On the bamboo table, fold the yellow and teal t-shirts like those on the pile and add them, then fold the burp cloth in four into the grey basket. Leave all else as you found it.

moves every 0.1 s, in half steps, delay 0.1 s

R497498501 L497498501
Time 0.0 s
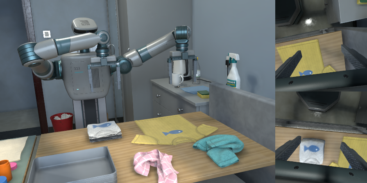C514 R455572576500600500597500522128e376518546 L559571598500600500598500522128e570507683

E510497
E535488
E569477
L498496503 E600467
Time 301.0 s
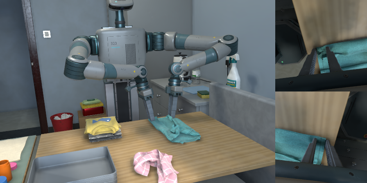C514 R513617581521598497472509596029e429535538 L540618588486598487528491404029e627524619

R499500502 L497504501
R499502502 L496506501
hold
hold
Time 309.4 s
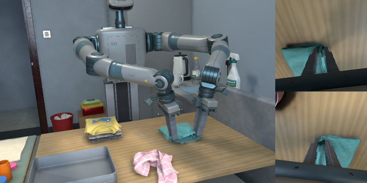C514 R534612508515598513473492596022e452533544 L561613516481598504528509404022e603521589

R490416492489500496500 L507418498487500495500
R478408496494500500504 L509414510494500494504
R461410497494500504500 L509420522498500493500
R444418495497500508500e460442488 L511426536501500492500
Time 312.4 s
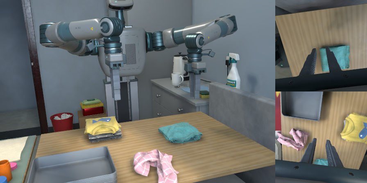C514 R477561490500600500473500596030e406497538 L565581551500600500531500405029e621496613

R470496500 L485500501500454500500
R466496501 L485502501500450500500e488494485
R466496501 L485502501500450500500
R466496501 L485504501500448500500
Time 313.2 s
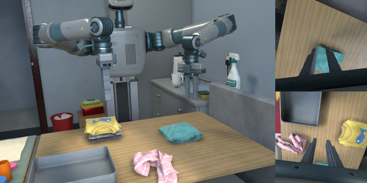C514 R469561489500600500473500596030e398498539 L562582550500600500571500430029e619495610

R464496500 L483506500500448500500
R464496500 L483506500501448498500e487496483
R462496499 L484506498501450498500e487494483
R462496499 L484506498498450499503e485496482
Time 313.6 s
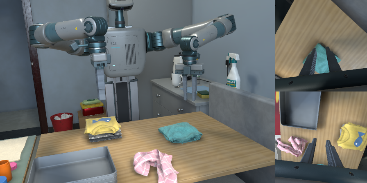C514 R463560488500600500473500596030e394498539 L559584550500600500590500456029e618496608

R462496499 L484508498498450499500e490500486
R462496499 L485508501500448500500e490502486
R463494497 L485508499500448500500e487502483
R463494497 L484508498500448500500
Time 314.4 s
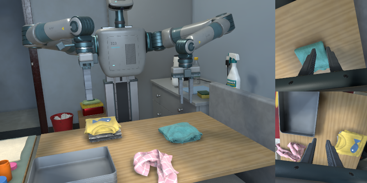C514 R451559487500600500473500596030e385498542 L554586549500600500599500511032e614495604

R458494498 L481508500497450501500
R458494498 L481508500497448501500
R458494498 L482508498497448501500e486498485
R456494497 L482510498496448501500
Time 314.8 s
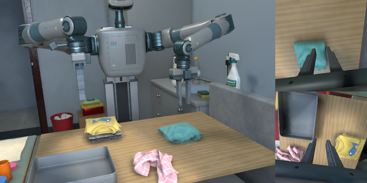C514 R444559486500600500473500596030e381497543 L551588549500600499592500538032e613495602

R455494497 L482510496496450501500
R453494496 L482510498496450501500
R453494496 L480510497497450503500
R453494496 L480512497497450503500
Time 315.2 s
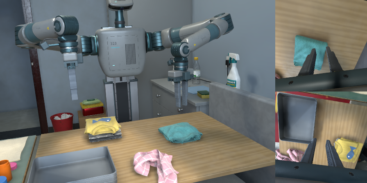C514 R437558485500600500473500596030e376498545 L549590548500600497578502563032e611495600

R453494496 L480512497497450503500
R455494497 L482514498496450501500
R453494496 L482516498496448501500e483504481
R452494498 L482518498496448501500
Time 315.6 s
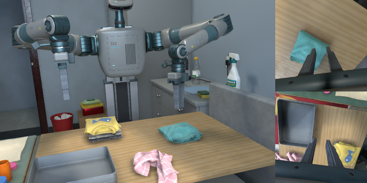C514 R430558484500600500473500596030e372498547 L545592547500600496557504582032e610496598

R453494496e481496510 L482518498495448502500
R453494496 L482520498497450503500
R453494496 L484522498497450501500
R455496497 L484524497497450501500
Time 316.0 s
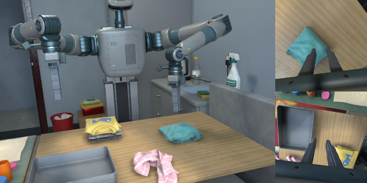C514 R423557483500600500473500596030e368498549 L543595546501600494535506593032e608497596

R455496497 L486526497496450501500
R455498497 L486530497495448502500
R456498497 L487542500497450503500e482526479
R458498498 L489554500497450503500
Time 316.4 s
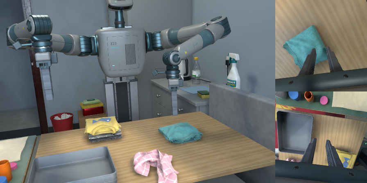C514 R415557482500600500473500596030e364498550 L540600545502600492504508600032e605500593

R464498500 L491556501499458504500
R472498501 L493552502499466504500e499564491
R483496500 L496534501499478502500e505556498
R493496502 Le504546499
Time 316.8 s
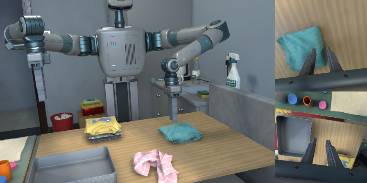C514 R409557482500600500473500596030e361499552 L538607545502600492482508598032e604505590

hold
hold
hold
hold
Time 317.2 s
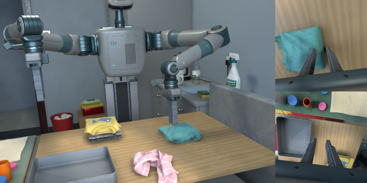C514 R408557481500600500473500596030e361498552 L538611545502600492475508596032e604511590

hold
hold
R503496503 L503498503
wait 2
L504498501
hold
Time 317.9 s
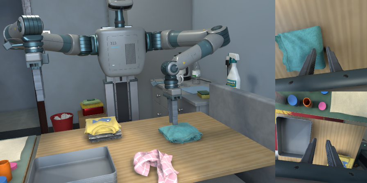C514 R408556482500600500473500596030e361498552 L538611545502600492475508596032e605511591

hold
hold
L501522498498504499500
L502544494498506499500
L502544494498506499500
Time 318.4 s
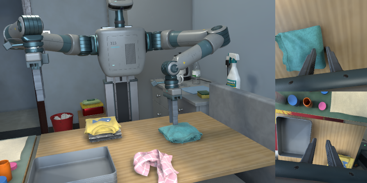C514 R408556482500600500473500596030e361498552 L539611545502600492475508597032e605511591

L503528497
hold
L501502503499502502497
hold
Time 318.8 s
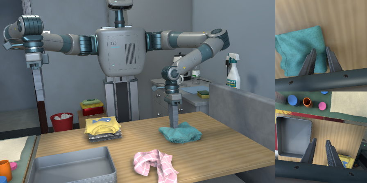C514 R408557481500600500473500596030e361498552 L539616544503600491478509597032e604515590

hold
L501500503500500500500
hold
hold
L499500502500500500503
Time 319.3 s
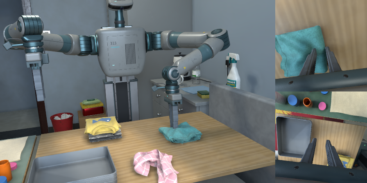C514 R408556481500600500473500596030e361498552 L539617544502600491478509597029e604515590

hold
L501502503
L501504503500500500497
hold
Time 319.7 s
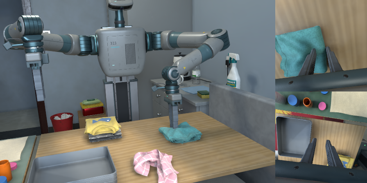C514 R408556482500600500473500596030e361498552 L539617544502600491478509597032e604515590

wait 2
L501502503
hold
L501504503500500500503
L501504503500500500497
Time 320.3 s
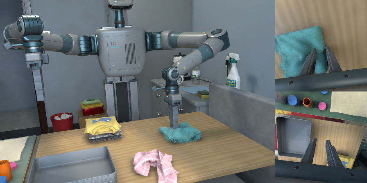C514 R408556482500600500473500596030e361498552 L539617544502600491478509597029e604515590

hold
R503498503 L502502501502500501495
L503502499
L503504499502500501495
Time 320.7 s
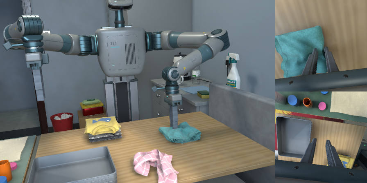C514 R408556482500600500473500596030e361498552 L539617543502600491478510597022e604516590

L501504498
L500504500500500500495
L503502499
L503504499500500500496
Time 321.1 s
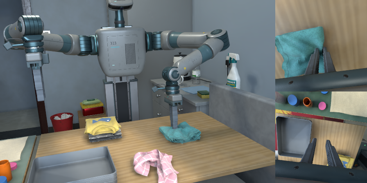C514 R408556482500600500473500596030e361498552 L539617543502600491478510597013e604516590

hold
L503504499502500501497
L503502499
L503504497
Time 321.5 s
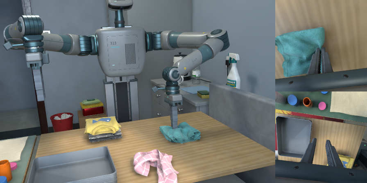C514 R408556482500600500473500596030e361498552 L539617542502600491478509597005e604516590

L503504497
L501502496
L501502498500500500490
hold
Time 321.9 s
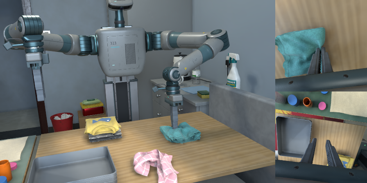C514 R408556482500600500473500596030e361498552 L539617542502600491478509597004e604516590

hold
L502504501
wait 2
L503492499
L503478497503502499500
L503456492504502499500
L503440491506504500500
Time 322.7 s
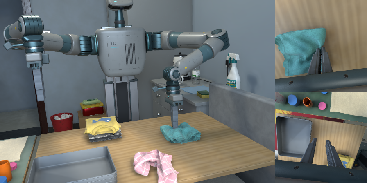C514 R408557482500600500473500596030e361498552 L540616541502600492478509597004e604515590

L501426492508504503500
L503422492510504501500
L503422492509504503500
L503422491510504501500e492460497
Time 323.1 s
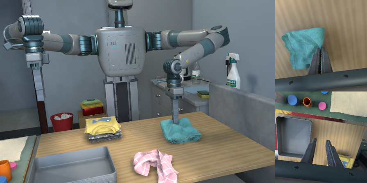C514 R408556482500600500473500596030e361498552 L540606540501600495480505598004e604510590

L503422492506506500500e494456500
L501420492504508501500e492456499
L500420494502510501500
L498420495500512500500
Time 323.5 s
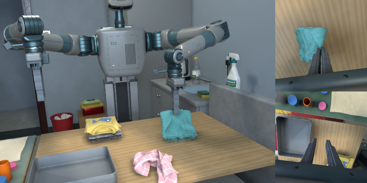C514 R408557482500600500473500596030e361499552 L540594538500600499483501599004e604503590

L496422494500512500500
L494422494500512500500
L494422494500512500500
L493424495500510500500
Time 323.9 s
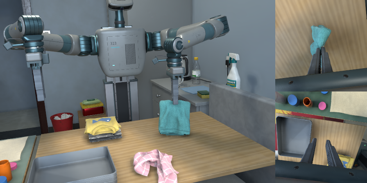C514 R408556482500600500473500596030e361498552 L540582537500600499489501599004e603497591

L495434496500510500500
L494446498500508500500e488472498
L496466501
hold
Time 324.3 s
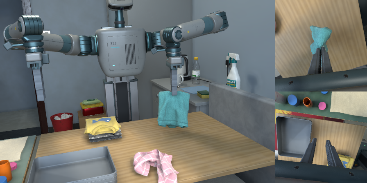C514 R408557482500600500473500596030e361499552 L539571535500600499494501600004e602492592

hold
hold
hold
hold
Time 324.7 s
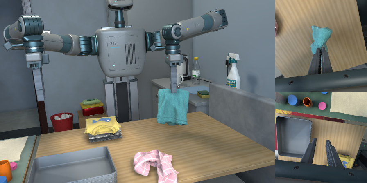C514 R408557482500600500473500596030e361499552 L538569535500600499495501600004e602490592

L501498503
hold
hold
hold
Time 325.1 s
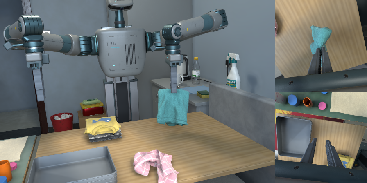C514 R408557482500600500473500596030e361499552 L538569535500600499495501600004e602490592

hold
hold
hold
hold
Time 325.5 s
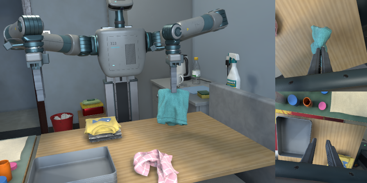C514 R408557482500600500473500596030e361499552 L538569535500600499495501600004e602490592

hold
hold
hold
hold
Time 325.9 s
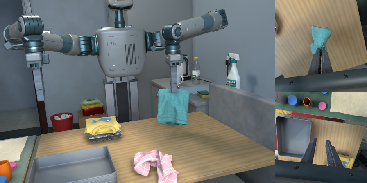C514 R408557482500600500473500596030e361499552 L538569535500600499495501600004e602490592

L500498506500508500500
L500496513500516500500
L498496523500528500500
L498496529500536500500
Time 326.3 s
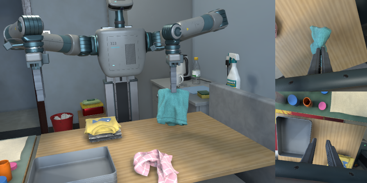C514 R408557482500600500473500596030e361499552 L538569536500600499500501600004e602490592

L497496533502542501500
L496496535502546501500
L496496537502546501500
L496496537500546500500
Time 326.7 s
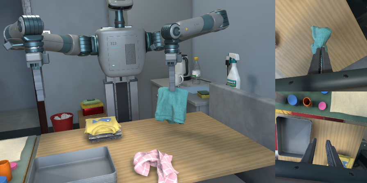C514 R408557482500600500473500596030e361499552 L537569541500600500523500597004e604491594

L496496537500546500500
L496496537502546501500e506500506
L496496537502546501500
L496496537502546501500
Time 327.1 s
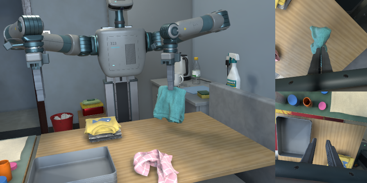C514 R408557482500600500473500596030e361499552 L537568546500600500546500589004e606491595

L496496537500546500500
L496496537500546500500
L496496537500546500500
L494496536500546500500
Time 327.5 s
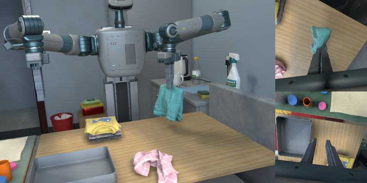C514 R408557482500600500473500596030e361499552 L536568552500600500567500574004e607491597

L494498536502546501500
L494498536502546501500
L495498538502546501500
L496498537500546500500e504500506
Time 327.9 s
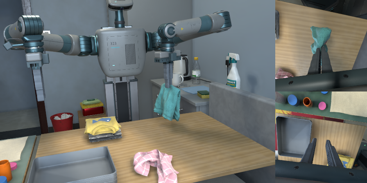C514 R408557482500600500473500596030e361499552 L535568557500600500583500555004e609492598

L493498538502546501500
L494498536503546503500
L492498535504546506500
L494498534506546506500
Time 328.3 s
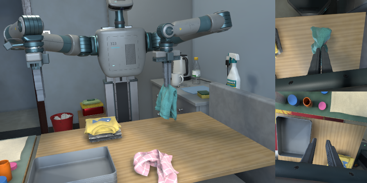C514 R408557482500600500473500596030e361499552 L533568563499600501595500532004e610492599

L494498536506546506500
L494498536506546506500
L494498536506546506500
L494498534504544506500
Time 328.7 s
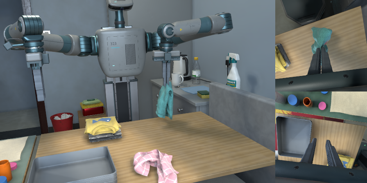C514 R408557482500600500473500596030e361499552 L533568567497600505599503511004e611494600

L495498526504532506500
hold
hold
L501498503500502500500
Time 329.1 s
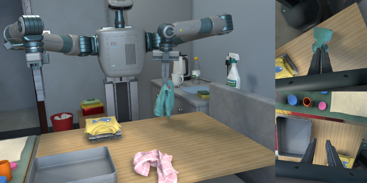C514 R408556482500600500473500596030e361499552 L532568571495600508599506491004e612496601

hold
hold
L498500512499514502500
L494500523501528504500e500502500
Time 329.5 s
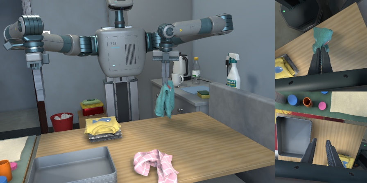C514 R408557482500600500473500596030e361499552 L532567571495600508599506491004e612496601

L491500531502538505500
L492500535504544506500
L492500535504544506500
L494500536506546506500
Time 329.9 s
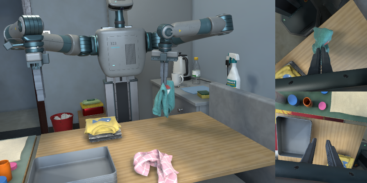C514 R408556482500600500473500596030e361499552 L530568576494599510595508471004e613496601

L493500538506546506500
L492498540506546506500
L492498540506546506500
L492498540506546506500
